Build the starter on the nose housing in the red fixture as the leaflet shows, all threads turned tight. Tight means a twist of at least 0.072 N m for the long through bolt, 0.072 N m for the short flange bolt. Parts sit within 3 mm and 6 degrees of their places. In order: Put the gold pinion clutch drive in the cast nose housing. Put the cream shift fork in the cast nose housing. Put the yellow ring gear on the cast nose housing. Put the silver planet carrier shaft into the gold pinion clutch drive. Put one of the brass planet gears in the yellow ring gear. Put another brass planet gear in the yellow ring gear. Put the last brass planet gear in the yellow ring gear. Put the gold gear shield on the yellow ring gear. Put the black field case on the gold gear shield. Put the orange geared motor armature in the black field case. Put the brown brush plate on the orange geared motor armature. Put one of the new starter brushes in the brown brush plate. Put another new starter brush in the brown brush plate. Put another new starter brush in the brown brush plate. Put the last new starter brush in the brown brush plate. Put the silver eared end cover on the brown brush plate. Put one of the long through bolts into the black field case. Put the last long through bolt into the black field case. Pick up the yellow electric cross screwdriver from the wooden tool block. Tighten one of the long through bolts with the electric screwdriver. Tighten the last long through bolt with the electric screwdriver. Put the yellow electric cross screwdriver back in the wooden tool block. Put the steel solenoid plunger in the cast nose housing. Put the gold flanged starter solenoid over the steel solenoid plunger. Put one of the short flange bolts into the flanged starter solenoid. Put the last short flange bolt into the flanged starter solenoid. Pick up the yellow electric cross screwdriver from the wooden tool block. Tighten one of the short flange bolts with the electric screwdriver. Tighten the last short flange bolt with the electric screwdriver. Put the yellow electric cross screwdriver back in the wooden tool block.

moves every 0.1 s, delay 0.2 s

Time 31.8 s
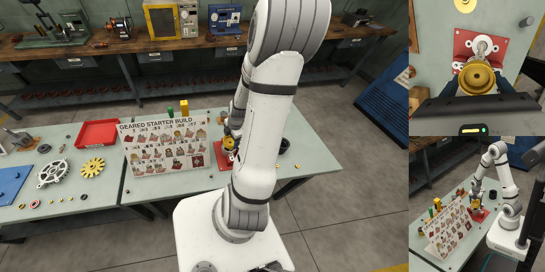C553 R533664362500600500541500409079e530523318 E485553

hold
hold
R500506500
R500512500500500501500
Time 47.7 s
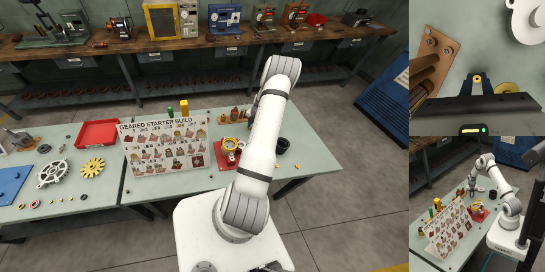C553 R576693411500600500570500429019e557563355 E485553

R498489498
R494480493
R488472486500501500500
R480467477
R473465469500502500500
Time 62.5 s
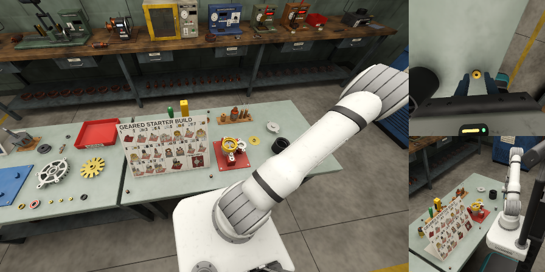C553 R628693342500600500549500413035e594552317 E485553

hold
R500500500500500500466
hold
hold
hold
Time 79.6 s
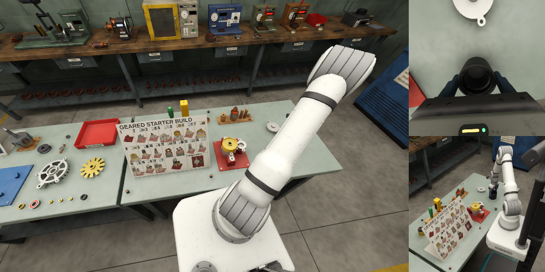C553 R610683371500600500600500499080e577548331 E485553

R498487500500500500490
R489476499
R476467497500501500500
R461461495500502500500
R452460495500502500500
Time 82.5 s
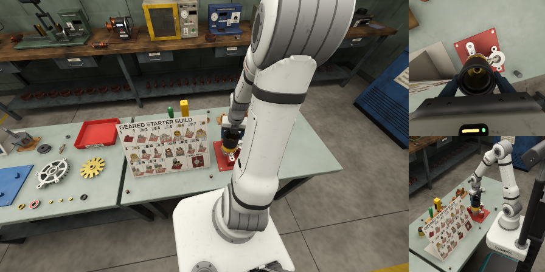C553 R533655362501600500599499490080e530519309 E485553

hold
hold
R500501499500500500510
R500500499
hold
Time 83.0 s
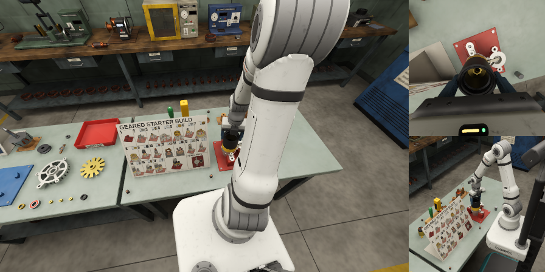C553 R533655362500600500599500490082e530520310 E485553

hold
R500500500
hold
R500495500
R500488500
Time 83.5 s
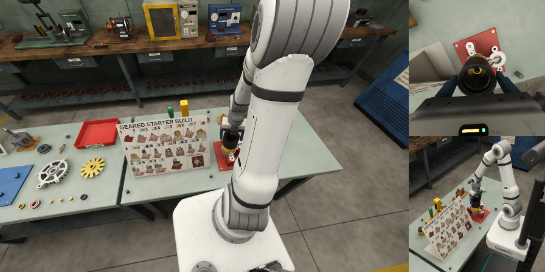C553 R533655362500600500599500490090e530520310 E485553

R500479501
R501473502500501500500
R504472514500504500500
R508477533500510500500
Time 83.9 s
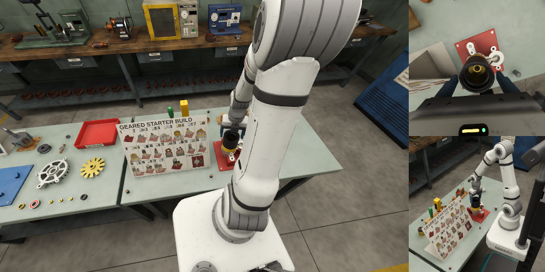C553 R533647362501600500599499489090e529517304 E485553

R512486551500514500500
R514495561500517500500
R515501564500518500500
R516505564500518500500
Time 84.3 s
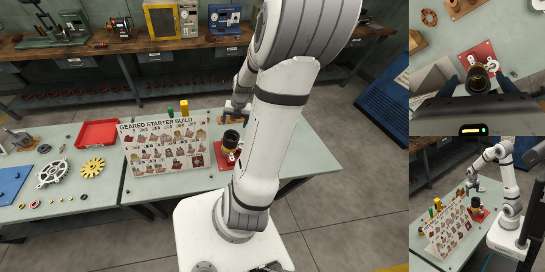C553 R537642380500600500596499473090e531520311 E485553

R516508564500518500500
R515511563501518500500
R514514562501517500500
R514516560501517500500
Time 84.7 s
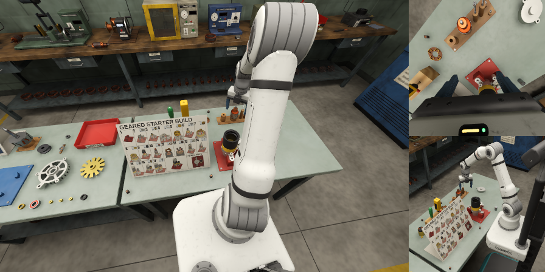C553 R543644405500600499586499449090e535531331 E485553

R513518553501515500500
R511519544501512500500
R508518532501509500500
R505516520501506500500
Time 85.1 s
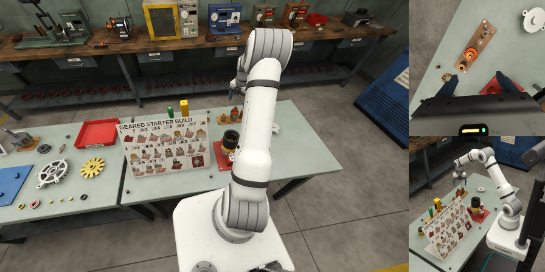C553 R548651427500600499574499433090e538546347 E485553

R502511510
R501505503
hold
hold
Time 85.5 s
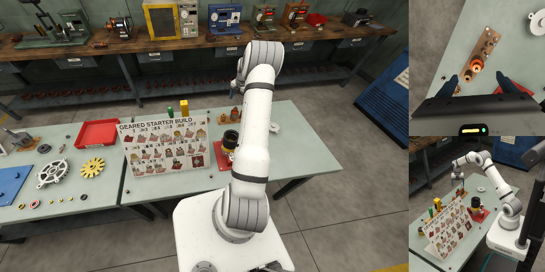C553 R550656433500600500570500429090e539552352 E485553

hold
R499505500500500500460
R499510500500500500460
R500514500500500500460
R501513500500500500462
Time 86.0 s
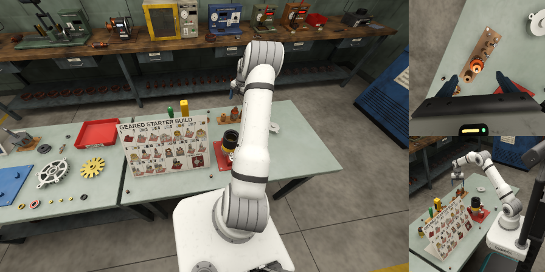C553 R550657433500600500570500429085e539553353 E485553

R501513500
R500513500
R499518500
R499522499
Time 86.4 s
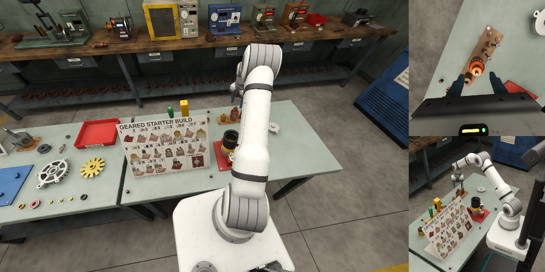C553 R550663433500600500570500429049e539556355 E485553

R500521500
R501516500
R501508500
hold
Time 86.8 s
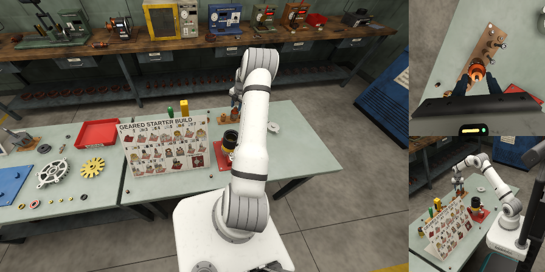C553 R550671433500600500570500429043e540560357 E485553

hold
R500500500500500500460
R500500500500500500460
R500500500500500500460
R499499500500500500467
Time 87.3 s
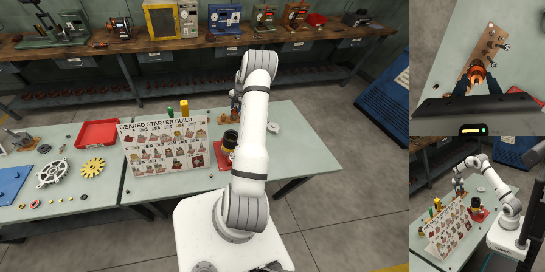C553 R550672433500600500570500429037e540560358 E485553

hold
hold
R500498499
R500491500
R500482500
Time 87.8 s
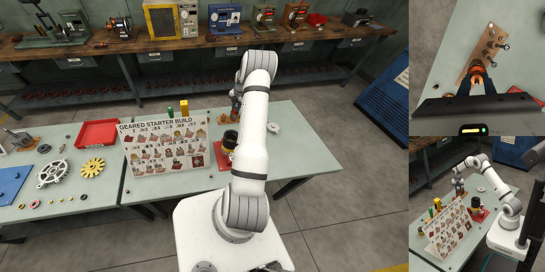C553 R550672433500600500570500429028e540560357 E485553

R500471500
R499463496
R496458483501501500500
R493455470
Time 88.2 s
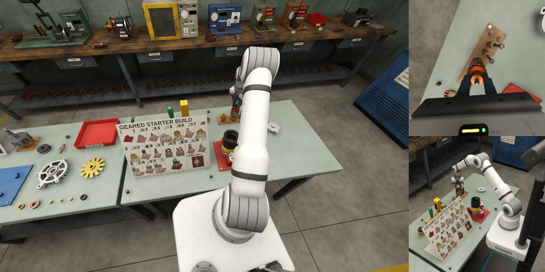C553 R549662432500600500570500429027e539555354 E485553

R490455457500502500500
R489457452
R488460449500502500500
R487461447500502500500
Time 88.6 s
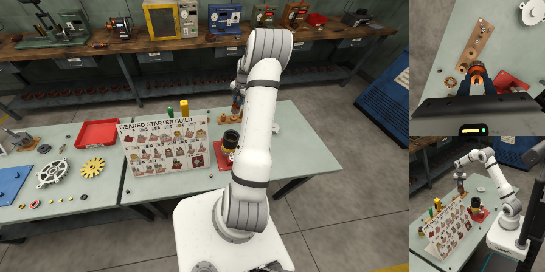C553 R546647417500600500569500427027e536538340 E485553

R487462445500502500500
R487463445499502500500
R487466444499502500500
R486468443499502500500
